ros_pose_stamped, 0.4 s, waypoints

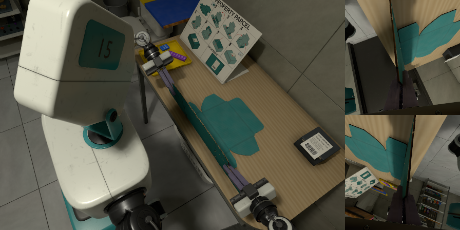R 403 -204 133, 13 86 -49, -97 1 -25, 3. L 404 179 133, 13 -86 -49, 97 0 25, 3. Base. Camera 73 -311 891, 30 44 -85, 87 -49 5
right_pose: {position: {x: 0.4030, y: -0.2040, z: 0.1332}, orientation: {x: -0.651, y: 0.566, z: 0.269, w: 0.428}}
right_gripper: {position: 0.0026}
left_pose: {position: {x: 0.4039, y: 0.1786, z: 0.1332}, orientation: {x: 0.653, y: 0.564, z: -0.270, w: 0.427}}
left_gripper: {position: 0.0026}
base: {forward: 0.0000, left: 0.0000, turn_left: 0.000}

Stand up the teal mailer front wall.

right_pose: {position: {x: 0.3660, y: -0.2035, z: 0.1062}, orientation: {x: -0.696, y: 0.455, z: 0.122, w: 0.541}}
right_gripper: {position: 0.0000}
left_pose: {position: {x: 0.3656, y: 0.1780, z: 0.1063}, orientation: {x: 0.696, y: 0.451, z: -0.124, w: 0.544}}
left_gripper: {position: 0.0000}
base: {forward: 0.0001, left: 0.0000, turn_left: 0.000}
